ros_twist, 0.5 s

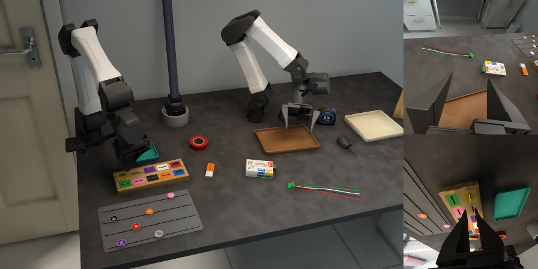R 286 -215 59, -3 27 -96, -100 -7 1, 18. L 300 342 118, 75 -37 -56, -43 -90 2, 75. Camera 1180 -256 853, -76 23 -61, 27 96 3

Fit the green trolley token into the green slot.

right_twist: {linear: {x: 0.037, y: 0.202, z: 0.008}, angular: {x: 0.09, y: -0.06, z: 0.00}}
right_gripper: {position: 0.018}
left_twist: {linear: {x: 0.000, y: 0.000, z: 0.000}, angular: {x: 0.00, y: 0.00, z: 0.00}}
left_gripper: {position: 0.075}
